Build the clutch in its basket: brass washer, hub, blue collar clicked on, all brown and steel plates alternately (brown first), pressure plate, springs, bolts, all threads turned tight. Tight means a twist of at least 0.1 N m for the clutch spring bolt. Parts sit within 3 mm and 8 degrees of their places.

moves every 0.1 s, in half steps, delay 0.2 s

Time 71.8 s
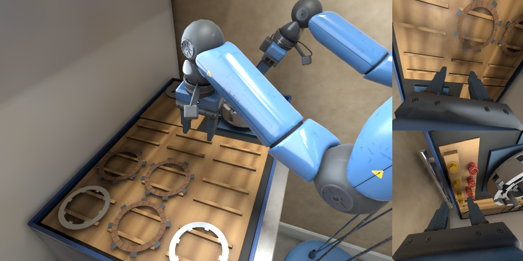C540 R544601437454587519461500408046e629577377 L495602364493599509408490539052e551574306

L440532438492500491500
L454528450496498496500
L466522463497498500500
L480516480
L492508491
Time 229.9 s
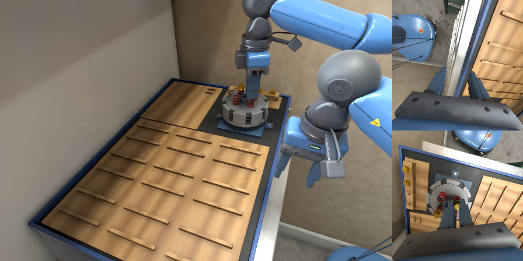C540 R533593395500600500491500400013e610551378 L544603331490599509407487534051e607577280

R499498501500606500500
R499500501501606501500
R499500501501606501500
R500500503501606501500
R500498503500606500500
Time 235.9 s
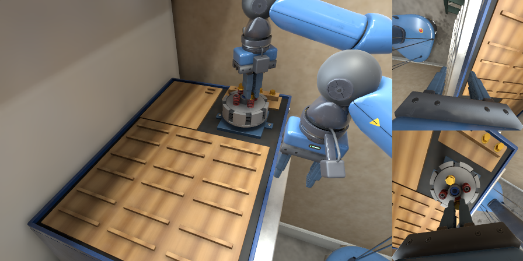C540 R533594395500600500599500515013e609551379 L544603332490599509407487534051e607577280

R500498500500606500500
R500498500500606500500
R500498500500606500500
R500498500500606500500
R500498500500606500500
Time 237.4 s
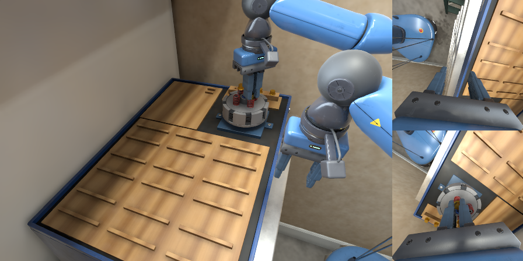C540 R533594395500600499404500473013e609551379 L544603331490599509407487534051e607577280

R501500501503606500500
R501500501501606499500
R500498500500606500500
R500498500500606500500
R500498500500606500500
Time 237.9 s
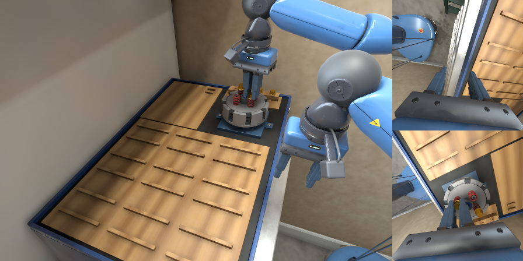C540 R533594395500600500426500567013e610551379 L544603331490599509407487534051e607577280

R500498500500600500510
R500498500500562500509
R500498500500522500500
hold
R503500500500492500500
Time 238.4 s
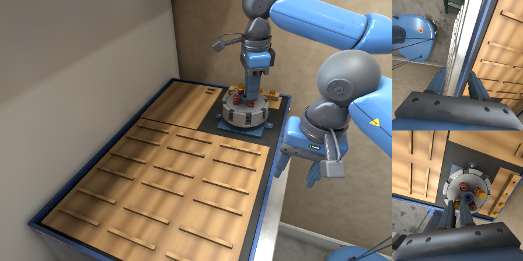C540 R533594395500600500494500600022e610551379 L544603332490599509407487534051e607577280

R503500500500454500500
R500500500500416500500
R500500500500398500500
R501500499500394500500
R501500499500394500500
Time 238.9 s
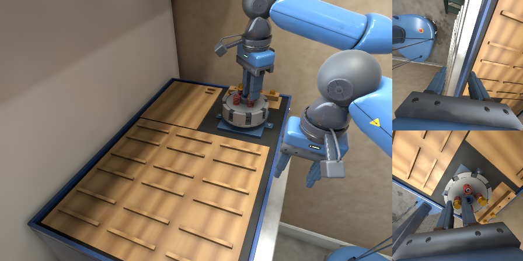C540 R533594395500600500454500589022e610551379 L544603332490599509407487534051e607577280

R500500500500394500500
R500500500500394500500
R500498500500394500500
R500498500500394500500
R500498500500394500500
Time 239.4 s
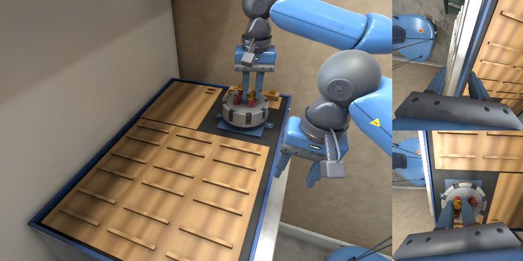C540 R533594395500600500400500508022e610551379 L544603332490599509407487534051e607577280

R500500500500394500500
R501500499500392500500
R501500499500394500500
R500500500500394500500
R500500500500394500500
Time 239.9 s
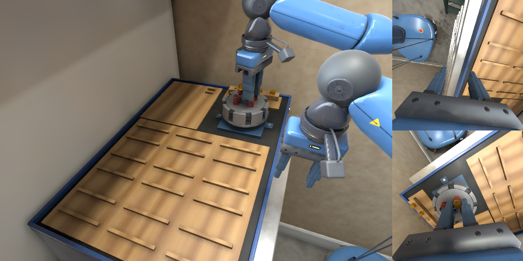C540 R533594395500600500440500420022e610551378 L544603332490599509407487534051e607577280

R500498500500394500500
R500498500500394500500
R500498500500394500500
R500500500500394500500
R500500500500394500500
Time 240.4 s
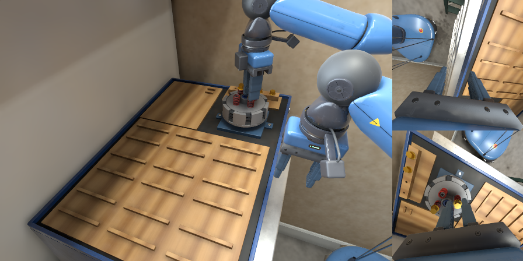C540 R533594395500600500535500406022e610551378 L544603332490599509407487534051e607577280

R500500500500394500500
R501500499500394500500
R501500499500394500500
R500498500500394500500
R500498500501394501500
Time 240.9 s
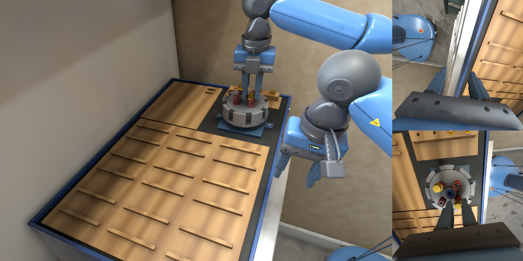C540 R533594395500600500598500480022e610551379 L544603332490599509407487534051e607577280

R501500501501400501486
R501500499500438500500
hold
R500500500500496500500
hold
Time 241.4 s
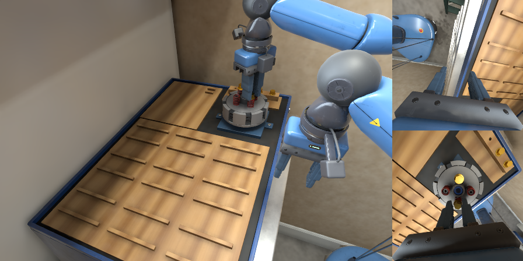C540 R533594395500600500584500554015e610551378 L544603332490599509407487534051e607577280

hold
hold
R500500500500502500504
hold
hold
hold
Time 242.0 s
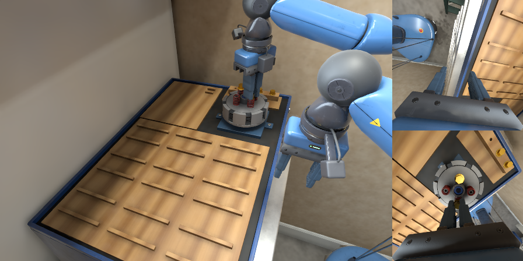C540 R533594395500600500584500554013e610551378 L544603331490599509407487534051e607577280

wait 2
R500500500500544500500
R500500500500588500500
R500500500500604500500
R500500500500606500500
R500500500500608500500
R500500500500606500500
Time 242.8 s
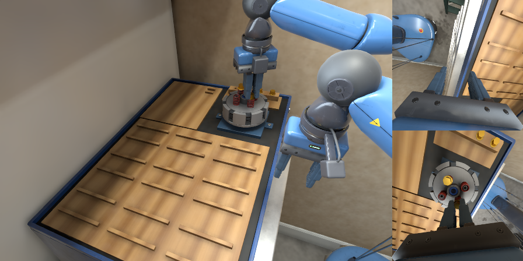C540 R533594395500600500600500505013e610551378 L544603331490599509407487534051e607577280

R500500500500606500500
R500500500500606500500
R500500500500606500500
R500500500500606500500
R500500500500606500500
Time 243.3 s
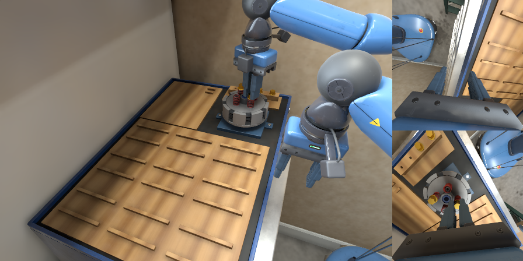C540 R533594395500600500557500418013e610551378 L544603332490599509407487534051e607577280

R500500500500606500500
R500500500500608500500
R500500500500608500500
R500500500500606500500
R500500500500606500500
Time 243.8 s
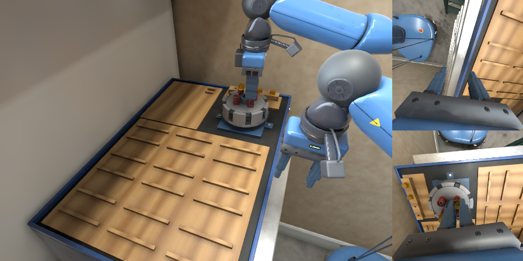C540 R533594395500600500461500408013e610551378 L544603332490599509407487534051e607577280

R500500500500606500500
R500500500500606500500
R500500500500606500500
R500500500500606500500
R500500500500606500500
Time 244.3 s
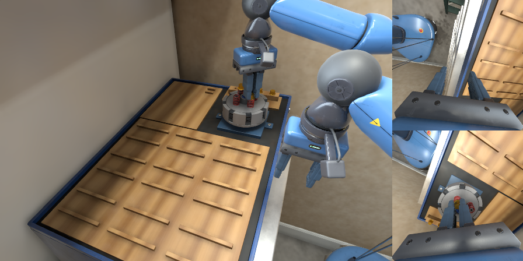C540 R533594395500600500401500483013e610551379 L544603332490599509407487534051e607577280

R500500500500606500500
R500500500500606500500
R500500500500606500500
R500500500500608500500
R500500500500600500510
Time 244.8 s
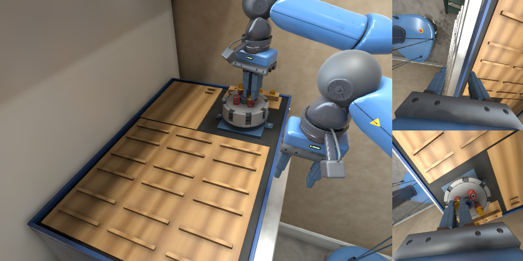C540 R533594395500600500433500574013e610551379 L544603331490599509407487534051e607577280

R500500500500562500509
R500500500500522500500
hold
hold
hold
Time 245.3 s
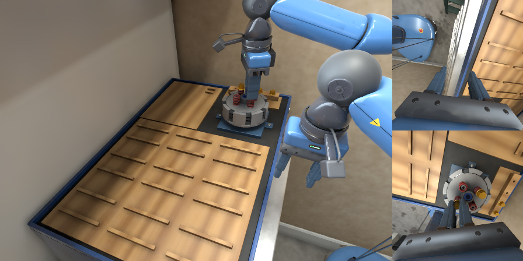C540 R533594395500600500495500600015e610551378 L544603331490599509407487534051e607577280

R500500500500492500500
R500500500500454500500
R500498500500414500500
R500498500500398500500
R500500500500396500500
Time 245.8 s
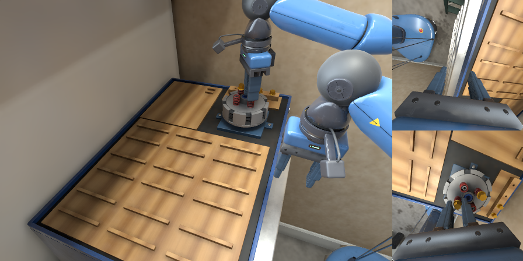C540 R533594395500600500480500598022e610551379 L544603332490599509407487534051e607577280

R500500500500394500500
R501500499500392500500
R503500500500394500500
R501500501500394500500
R500498500500394500500
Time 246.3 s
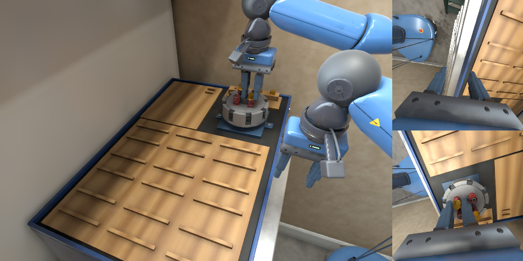C540 R533594395500600500407500537022e610551378 L544603332490599509407487534051e607577280

R500498500500394500500
R500500500500394500500
R500500500500394500500
R501498499500394500500
R501498499500394500500
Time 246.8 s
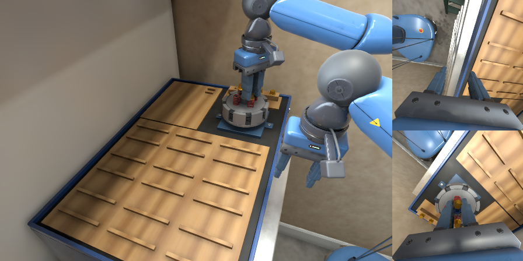C540 R533594395500600500419500442022e610551379 L544603332490599509407487534051e607577280

R500500500500392500500
R500500500500392500500
R500500500500394500500
R500500500500394500500
R500500500500394500500
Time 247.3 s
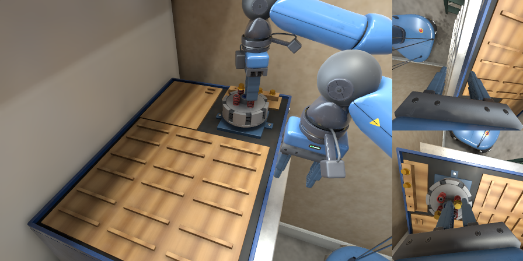C540 R533594395500600500506500400022e610551379 L544603332490599509407487534051e607577280

R500498500500394500500
R500498500500394500500
R500500500501394501500
R501500499501394501500
R501500499500394500500
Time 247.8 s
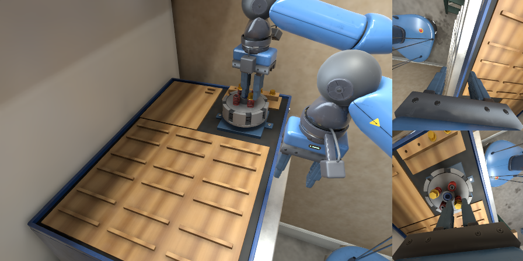C540 R533594395500600500588500452022e609551379 L544603332490599509407487534051e607577280

R500498500500394500500
R500498500500402500478
R500500500500438500500
R500500500500478500500
hold
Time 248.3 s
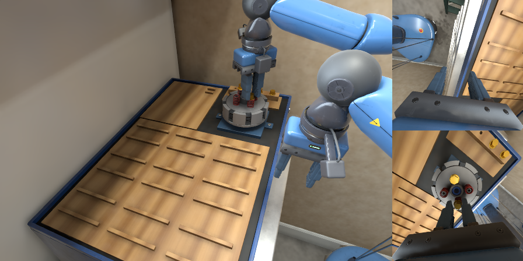C540 R533594395500600500589500546022e610551378 L544603332490599509407487534051e607577280

hold
hold
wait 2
R500498500500544500500
R500498500500590500500
R500498500500606500500
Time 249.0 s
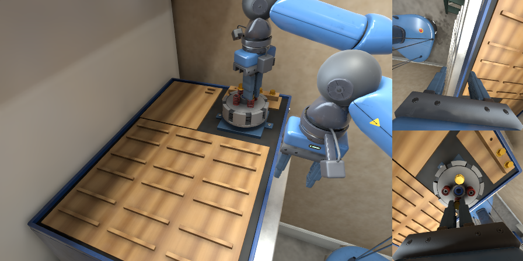C540 R533594395500600500586500551013e610551379 L544603332490599509407487534051e607577280

R500498500500608500500
R500498500500608500500
R500498500500608500500
R500498500500608500500
R500498500500608500500
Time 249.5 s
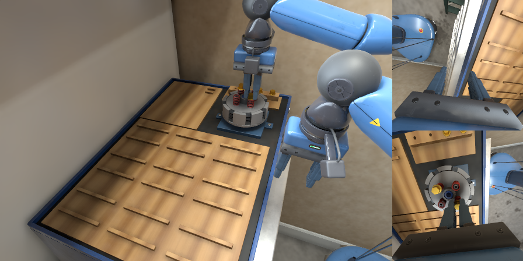C540 R533594395500600500589500455013e610551378 L544603332490599509407487534051e607577280

R500498500500608500500
R500498500500608500500
R499498501500608500500
R499498501500606500500
R499498501500608500500
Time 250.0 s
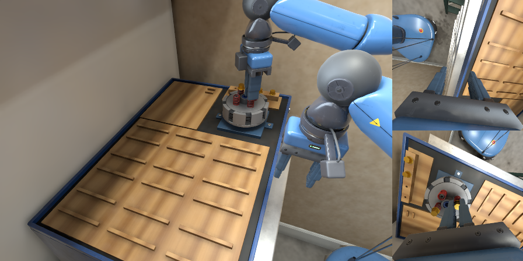C540 R533594395500600500508500400013e610551378 L544603331490599509407487534051e607577280

R499498501500608500500
R499498501500608500500
R499500501500608500500
R499500501501608501500
R499500501501608501500
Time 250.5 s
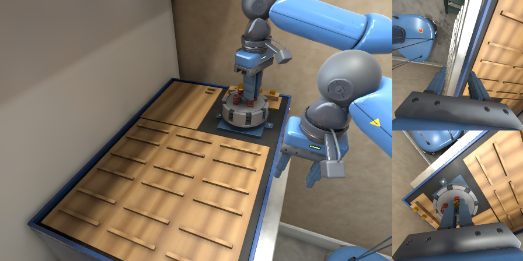C540 R533594395501600500419500441013e609551379 L544603331490599509407487534051e607577280

R500500503500608500500
R500498503500604500500
R501500501501584501500
R501500501501562501500
R501498501500554500500
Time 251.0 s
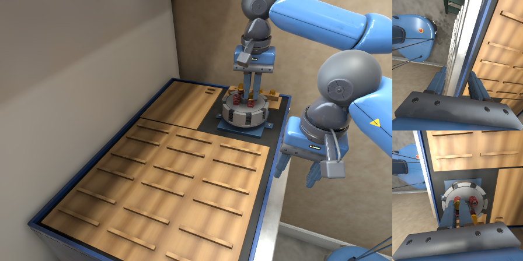C540 R533594395500600499406501535013e609551379 L544603331490599509407487534051e607577280

R501498501500552500500
R501498501500552500500
R501498501500550500500
R501498501500532500500
hold
